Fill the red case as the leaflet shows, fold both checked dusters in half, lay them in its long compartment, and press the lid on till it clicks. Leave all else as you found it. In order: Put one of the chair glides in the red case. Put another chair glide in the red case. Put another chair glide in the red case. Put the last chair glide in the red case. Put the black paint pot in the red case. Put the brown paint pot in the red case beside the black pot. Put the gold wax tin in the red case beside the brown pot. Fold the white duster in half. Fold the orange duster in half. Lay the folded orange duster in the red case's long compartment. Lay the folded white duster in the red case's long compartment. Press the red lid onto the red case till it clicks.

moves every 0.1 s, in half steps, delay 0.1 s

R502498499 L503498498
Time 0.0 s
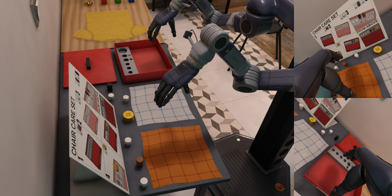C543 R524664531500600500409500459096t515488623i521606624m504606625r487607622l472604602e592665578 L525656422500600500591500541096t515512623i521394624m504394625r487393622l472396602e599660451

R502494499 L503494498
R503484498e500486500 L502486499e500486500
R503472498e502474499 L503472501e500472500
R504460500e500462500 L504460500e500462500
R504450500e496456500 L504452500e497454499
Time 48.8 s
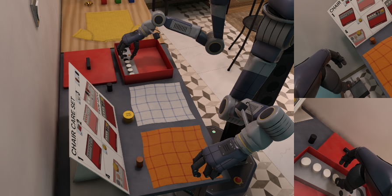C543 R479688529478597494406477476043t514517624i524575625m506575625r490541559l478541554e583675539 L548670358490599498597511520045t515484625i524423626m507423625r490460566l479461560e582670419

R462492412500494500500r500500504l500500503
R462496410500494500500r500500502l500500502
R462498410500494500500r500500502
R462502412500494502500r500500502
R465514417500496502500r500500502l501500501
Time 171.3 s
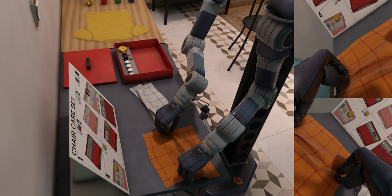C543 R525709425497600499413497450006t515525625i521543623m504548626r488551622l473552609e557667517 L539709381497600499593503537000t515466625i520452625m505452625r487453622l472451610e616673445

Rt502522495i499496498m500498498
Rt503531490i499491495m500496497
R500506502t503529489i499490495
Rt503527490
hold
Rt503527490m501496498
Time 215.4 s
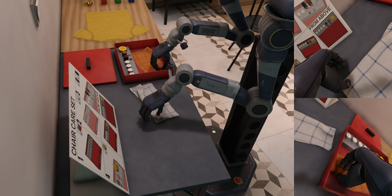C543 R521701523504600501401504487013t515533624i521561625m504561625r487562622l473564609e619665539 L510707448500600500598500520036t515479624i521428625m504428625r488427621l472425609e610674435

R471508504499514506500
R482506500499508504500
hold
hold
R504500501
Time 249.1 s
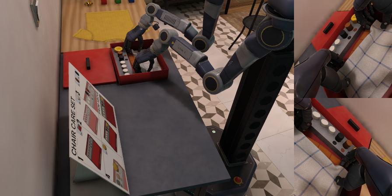C543 R489704565503600500408503462033t515524624i521569625m503574627r488569621l472571609e574674542 L502704523503600501599497484030t515476624i521431625m504431626r487430622l473428609e574666456

R497448497 L497450497
R495438497m500497499 L493438496
R495434497 L495432497
R497434497e471494522 L497434495
R500456498 L498456498
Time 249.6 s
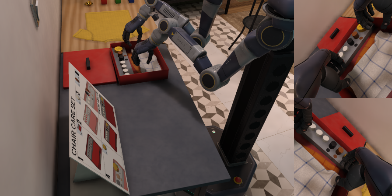C543 R487689564503600501408503462031t515524624i521569625m504570626r488569621l472571609e567673546 L500689522503600501599497484030t515476624i521431625m504431626r487430622l473428609e570664459

R502484498
L502498498
R502498498
hold
Rt500498501i500504501m500501500
Rt499488502i501515502m501509501r500491496l501497499
Rt500475502i502525502m501522502r501475479l504481492
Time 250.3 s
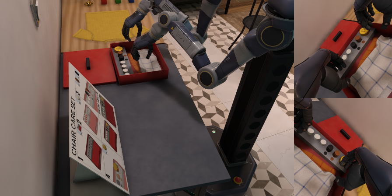C543 R487685564503600500408503462033t515523625i521572626m504570626r488569621l472571609e566673547 L500685522503600501599497484030t515476624i521431625m504431626r487430622l473428609e569663459

Rt500469498i502527499m502531500r502472462l506470475
Rt501475497i502522497m502527499r503483456l505473459
Rr502494469l504487463
Rr500499486l501498476
Rm500502499
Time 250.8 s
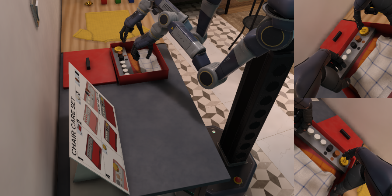C543 R487685564503600500408503462096t515489623i524605624m506605626r490540572l479539566e566673547 L500685522503600501599497484030t515476624i521431625m504431626r487430622l473428609e569663459

R498498498t500503501i500496501m500498499r500500495l500500496 L503498497
R473498484500504500500t499511501i500486501m500490499l500500498 L512496464500498502500
R440498465500508502500i500485501m500488500 L523494421501496504500
R424498455502510502500t500513500i500489500m500487500 L528494398501494504500
R422496455502512502500t500511500i500489500m500487501 L531494394499494504500
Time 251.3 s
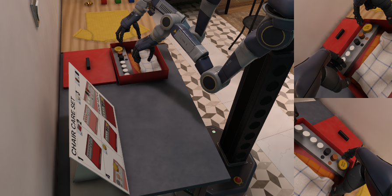C543 R478686560503600500406503465080t515498624i524591626m506595625r490540566l479539560e561671548 L503684511501600501599499486030t515476624i521431625m504431626r487430622l473428609e576669451

R422496455499512504500t500513500i500489500m500488500 L530492398499494506500
R419498456499512504500t500514500i500489500m500488500 L528492398499494506500
R419500456499512504500t500512500i500488500m500488500 L528494398499494504500
R421502457499512504500t500510500i500493500m500488500 L530494398499494504500
R421508457501508504500t500508500i500494500m500495500 L530494398499494504500
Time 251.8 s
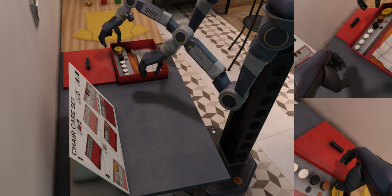C543 R455686548501600499403501476044t515517624i524575626m506576625r490540566l479539560e547666547 L510683482496600501600504491030t515476624i521431625m504431626r487430622l473428609e594674439

R423518457501504504500t500502500i500497500m500496500 L528494398499492506500
R427530458500502502500t500503500 L528494398499492506500
R431538461t501504499i500496499m500495499 L530494400499494504500
R440538467t500501500i500499500m500499500 L526494407499494504500
R453536473t500501500 L523494421499496504500
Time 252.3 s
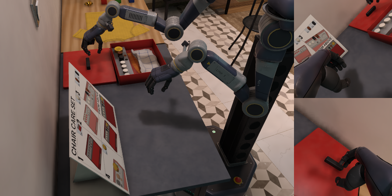C543 R434693537501600499402501479030t515524624i523569625m506569625r490540566l479539560e534657544 L517681454491600501600509498030t515476624i521431625m504431626r487430622l473428609e612674434

R475524484t500499500 L516496452
R493508494i500501500 L508498483500498502500
hold
hold
hold
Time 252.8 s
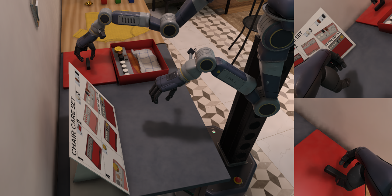C543 R429698534500600499402500479032t515523624i524570626m506570625r490540566l479539560e531655543 L519680446489599500599511500030t515476624i521431625m504431626r487430622l473428609e616673435

hold
R502498500 L500500500
R502498502 L500502500
hold
L502500500
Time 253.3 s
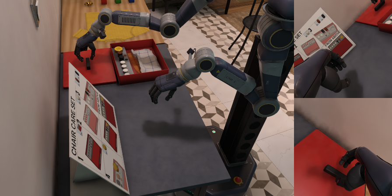C543 R429698534500600499402500479032t515523624i524570626m506570625r490540566l479539560e531655543 L519681446489599500599511500030t515476624i521431625m504431626r487430622l473428609e616673435

R502498500
hold
R502506498t500504501i500495500m500495500
R503522497
R503534495t500504500i500494500m500495500
R503534497t500506500i500494500m500495500
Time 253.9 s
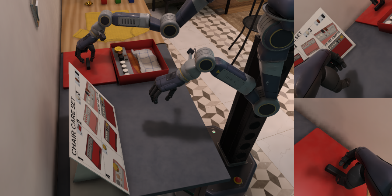C543 R429702534500600499402500479024t515527625i524566626m506565625r490540566l479539560e532656543 L519681446489599500599511500030t515476624i521431625m504431626r487430622l473428609e616673435

R502524498t500506500i500494500m500495500
R504510499t499500500i500494500m500494500
R502502498i500494500m500494500
Ri500494500m500494500
R502500500t501509498i500498499m500498499
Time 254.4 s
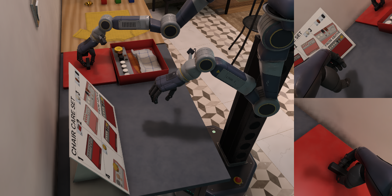C543 R429705534500600499402499479016t515527625i524558626m506558626r490540566l479539560e532656543 L519681446489599500599511500030t515476624i521431625m504431626r487430622l473428609e616673435

Rt502517496i499496498m500497498r500500498l500500498
Rt502523494i498494497m500495496r500500497l501500497
Rt502520494i498492497m500493496r500500497
R500492500t502519494i498491497m499492496r500500497l501501497
R500476500i499490496m499491496r500500497
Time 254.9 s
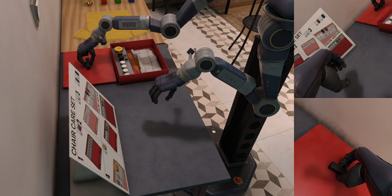C543 R429705534500600499402500479013t515531625i523559626m507559625r490540563l479539556e532656543 L519681446489599500599511500030t515476624i521431625m504431626r487430622l473428609e616673435

R500452500r500500497l500500498
R500426500r500500497l500500498
R510416500500496500500
R532424503500494500500r500501497l500501498
R542446505500492500500
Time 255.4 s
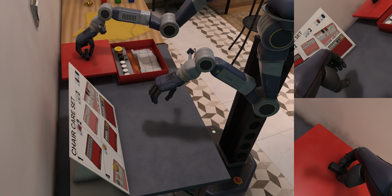C543 R432688534500600500403499477013t515531625i525558625m506559625r491540559l479540553e532656544 L519681446489599500599511500030t515476624i521431625m504431626r487430622l473428609e616673435

R528474504
Rr499501499l500501499
hold
hold
R542496503502500500500r500501499l500501499
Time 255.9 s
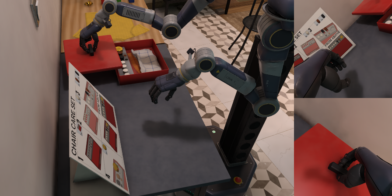C543 R435685535500600499403500475013t515531625i525558625m506559625r490541557l478541552e534657544 L519681446489599500599511500030t515476624i521431625m504431626r487430622l473428609e616673435

R584496510
R599498513502502502500
R598496511
R596498510
R596500510502500500500
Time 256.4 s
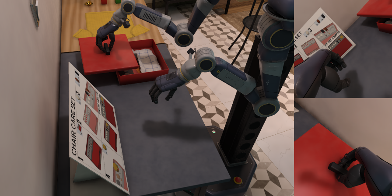C543 R460685537498600501403498475013t515531625i525558625m506559625r490542556l478542551e554669544 L519681446489599500599511500030t515476624i521431625m504431626r487430622l473428609e616673435

R596500510502502500500
R598498511502502500500
R598498511
R596500510502500500500
R584504510
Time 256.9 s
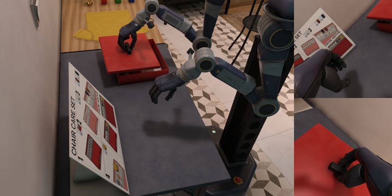C543 R486685540496600503403497477013t515531625i525558625m506559625r490542556l478542551e578675540 L519681446489599500599511500030t515476624i521431625m504431626r487430622l473428609e616674435

R566506508
R538504504
hold
R502500500
Rt503519494i497490497r500501500
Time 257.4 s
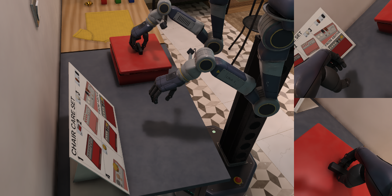C543 R495686541496600503403497477013t515531625i525558625m506559625r490542556l478542551e587675538 L519681446489599500599511500030t515476624i521431625m504431626r487430622l473428609e615674435

hold
hold
R502506500
R502514500
R502516500
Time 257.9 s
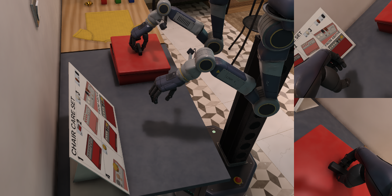C543 R495688541497600503403497477013t515531625i523559626m506559625r490543556l478542551e588674538 L519681446489599500599511500030t515476624i521431625m504431626r487430622l473428609e616674435

R502512500
R498506502
R495502503
R495498505
R495498503
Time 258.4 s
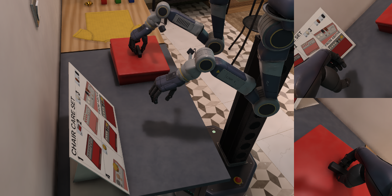C543 R494690542497600503403497476013t515531625i523559626m506559625r490543556l478542551e588674538 L519681446489599500599511500030t515476624i521431625m504431626r487430622l473428609e616674435

R497502503500502498500
R498506502499502496500
R500508502497500495500
R500508502497500495500
R502506500
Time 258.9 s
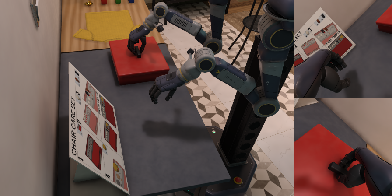C543 R493693542500600501403501477013t515531625i523558626m506559625r490543556l478542551e585675539 L519681446489599500599511500030t515476624i521431625m504431626r487430622l473428609e616674435

R504502499
R504502499
R502502498
hold
hold
R502506498
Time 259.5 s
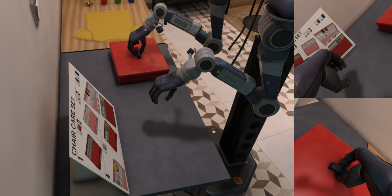C543 R493693542500600501403500477013t515531625i523558626m506559625r490543556l478542551e586675538 L519681446489599500599511500030t515476624i521431625m504431626r487430622l473428609e616673435

R502516498
R502524500
R502530500
R502532500
hold
